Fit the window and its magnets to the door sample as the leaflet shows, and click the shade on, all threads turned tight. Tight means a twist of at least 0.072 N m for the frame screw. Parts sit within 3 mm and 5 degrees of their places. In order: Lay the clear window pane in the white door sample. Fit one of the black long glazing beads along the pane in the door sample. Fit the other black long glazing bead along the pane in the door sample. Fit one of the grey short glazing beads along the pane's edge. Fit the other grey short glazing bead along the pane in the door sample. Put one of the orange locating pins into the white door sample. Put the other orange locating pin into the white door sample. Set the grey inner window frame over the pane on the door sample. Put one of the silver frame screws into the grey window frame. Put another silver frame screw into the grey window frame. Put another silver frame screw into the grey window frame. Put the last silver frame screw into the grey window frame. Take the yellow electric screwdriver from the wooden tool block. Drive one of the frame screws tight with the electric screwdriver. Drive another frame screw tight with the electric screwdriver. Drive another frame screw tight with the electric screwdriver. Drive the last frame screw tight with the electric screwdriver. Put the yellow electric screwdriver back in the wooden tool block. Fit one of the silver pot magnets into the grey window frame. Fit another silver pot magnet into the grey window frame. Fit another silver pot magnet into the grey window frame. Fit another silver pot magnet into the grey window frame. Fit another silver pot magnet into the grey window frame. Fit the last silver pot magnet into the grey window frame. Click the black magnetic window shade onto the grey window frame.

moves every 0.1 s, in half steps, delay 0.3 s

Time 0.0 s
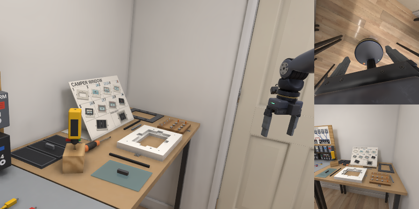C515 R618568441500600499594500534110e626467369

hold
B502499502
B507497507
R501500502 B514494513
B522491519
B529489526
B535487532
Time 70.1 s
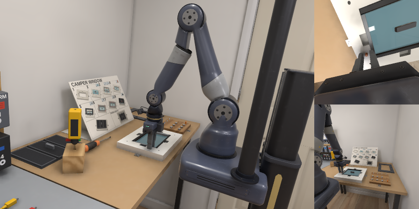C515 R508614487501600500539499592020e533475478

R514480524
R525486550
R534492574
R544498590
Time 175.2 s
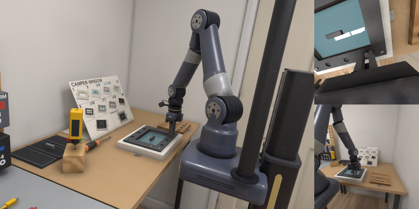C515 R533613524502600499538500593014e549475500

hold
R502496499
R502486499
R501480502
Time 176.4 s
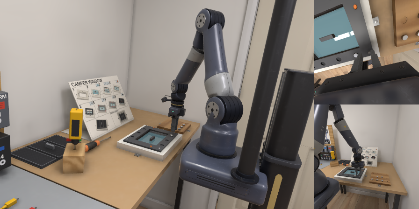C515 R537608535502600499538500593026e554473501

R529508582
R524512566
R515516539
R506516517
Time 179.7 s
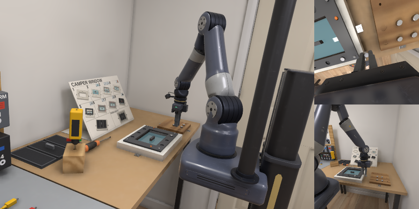C515 R540606543501600499539501592014e556474504

R464506409
R469512419
R480516445
R489518474
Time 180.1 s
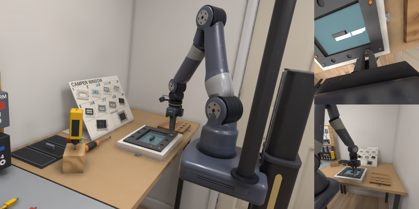C515 R532606522501600499539500592014e553471493

R496512491
hold
hold
hold
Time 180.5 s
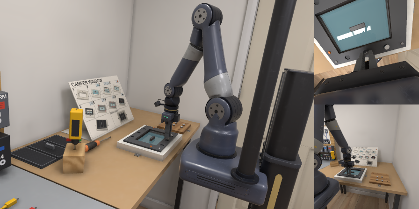C515 R527609509501600499539500592014e548471490

R502500499
R502504499
R502508499
R502508499502498499500
R500508500
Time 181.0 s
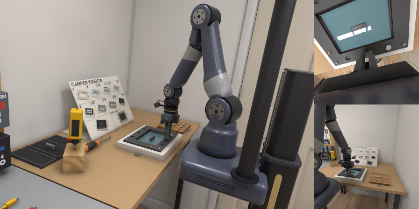C515 R527610509501600499539501592014e547472490

R500510500500500500500
R501508502
hold
hold
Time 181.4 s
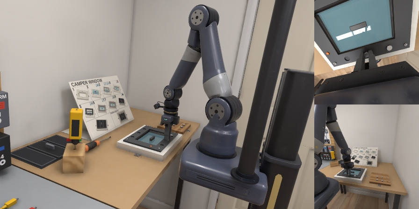C515 R527612509501600500538500593014e545473491

R500502500500500500512
hold
hold
hold
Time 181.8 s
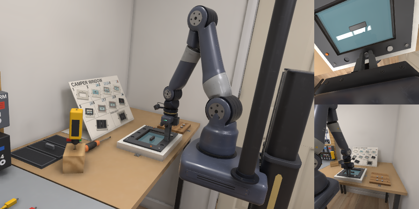C515 R527613509501600499538500592014e544473492

R502500499
R503490501
R503478501
R502478508
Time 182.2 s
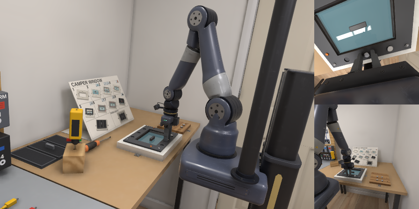C515 R527613509501600499538500592026e544473492

R503484521
R510490548
R516494573
R516498592
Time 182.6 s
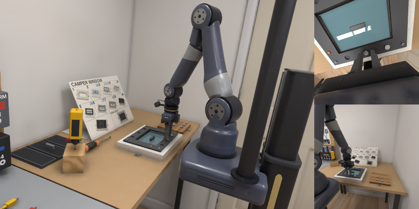C515 R527609510501600499538500592026e548471490

R520500604
R522500607
R521498606
R519498607
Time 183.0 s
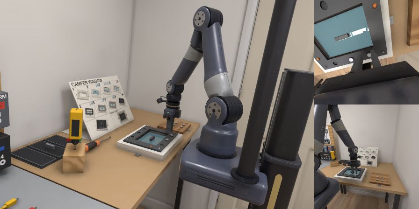C515 R530608527501600499538501592026e551472496

R520500608
R521500606
R520502604
R519506598
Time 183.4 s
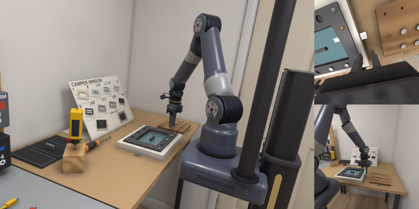C515 R535608550501600498538501592026e553477508

R518512587
R512516556
R505516529
R501510511
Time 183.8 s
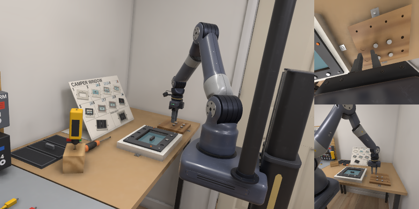C515 R539609572501600498538501592026e555484520

R501504502
hold
hold
hold
